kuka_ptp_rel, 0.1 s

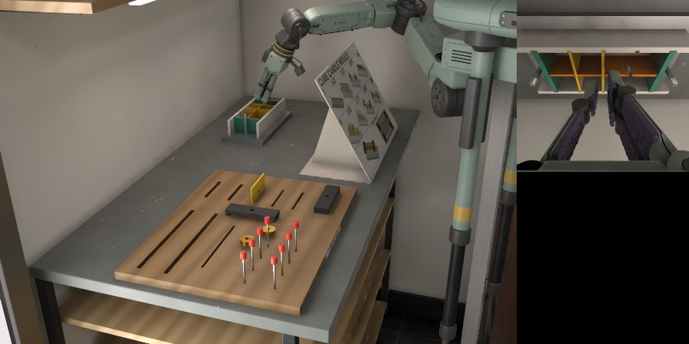R joints 37 115 -85 104 -82 70 -134, 767 201 115, 39 19 -90, -44 90 0, 12. Torso joints 617. Base. Camera -560 1443 690, 67 -61 -42, -68 -73 -3

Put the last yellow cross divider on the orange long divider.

; hold
